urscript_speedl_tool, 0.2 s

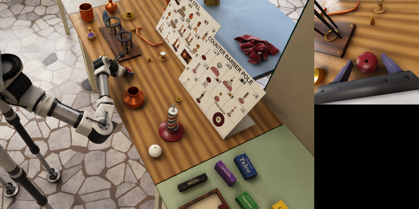R -153 1162 1102, 42 74 53, 78 0 -62, 83. Base. Camera 1180, 1 80 60, 100 -2 0

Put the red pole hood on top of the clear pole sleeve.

speedl(in_tool([0.000, 0.000, 0.000, 0.01, 0.01, 0.00]), a=5)
rq_move(151)
set_base([0.000, 0.000, 0.00])
